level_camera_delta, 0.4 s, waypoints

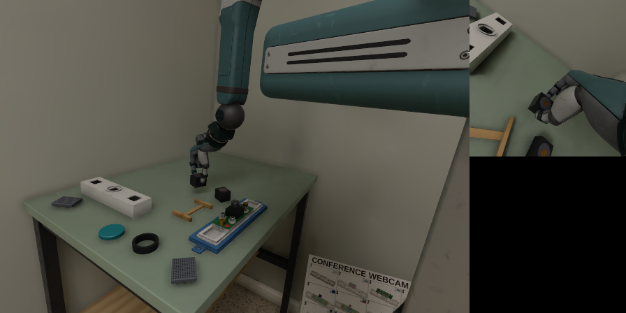R -93 267 709, -2 100 -1, -63 0 78, 17, tips 15 24 124, 15 68 125, 7 44 64. Base. Camera 1133, 2 26 96, 100 -8 0

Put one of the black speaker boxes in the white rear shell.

R520486436499494500485t501511498i501490498m500501499 B500500500
